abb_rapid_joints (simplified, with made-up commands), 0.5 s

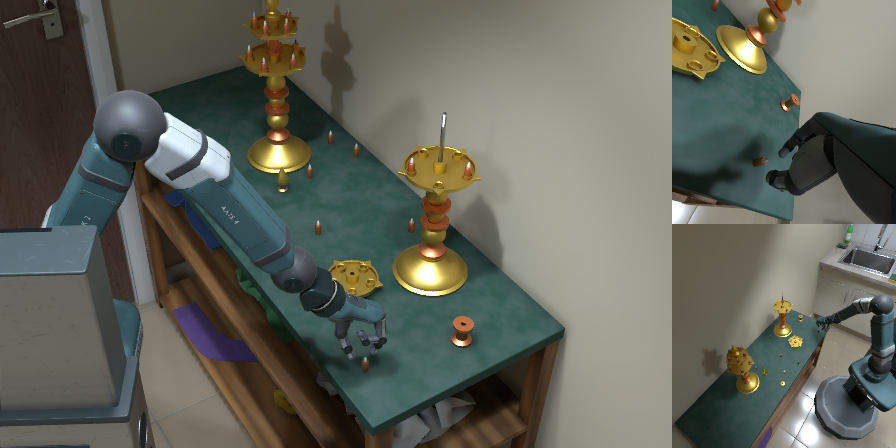R joints 89 22 127 -7 -16, 73 -493 61, -17 -4 -99, 24 -97 0, 13, tips 15 27 124, 15 67 125, 6 43 74. Torso joints 485. Base. Camera -988 -404 1253, 76 -3 -65, -4 -100 0
MoveAbsJ [89.0,21.5,126.9,-6.8,-16.1], v10, fine, tool0;
g_MoveTo 12.6;
Set_thumb [15.3,27.4,124.2];
Set_index [15.1,66.7,124.9];
Set_middle [6.3,43.4,73.7];
Set_torso [485.2];
Set_base [0.0,0.0,0.0];

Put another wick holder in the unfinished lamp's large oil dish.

MoveAbsJ [88.2,25.9,125.7,-10.0,-16.2], v60, fine, tool0;
Set_thumb [15.5,27.4,124.2];
Set_index [14.9,66.9,124.8];
Set_middle [6.1,43.8,73.2];
